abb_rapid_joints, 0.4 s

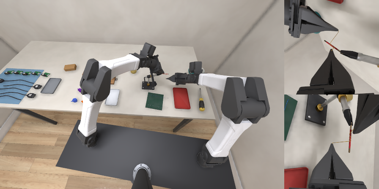R joints 10 27 106 8 60 94, 520 -96 920, 45 59 -67, 79 8 60, 0. L joints 29 36 77 16 72 51, 528 -57 968, 50 -63 -60, -1 69 -73, 0. Camera 21 10 1491, 51 8 -85, 15 -99 0
T_ROB_R: MoveAbsJ [9.6,26.8,106.0,8.0,59.7,93.9], vmax, fine, tool0;
T_ROB_R: g_MoveTo 0.0;
T_ROB_L: MoveAbsJ [29.0,36.3,76.9,15.9,72.0,51.1], vmax, fine, tool0;
T_ROB_L: g_MoveTo 0.0;

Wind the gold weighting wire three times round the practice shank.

T_ROB_R: MoveAbsJ [9.4,31.4,97.6,13.5,59.5,93.3], vmax, fine, tool0;
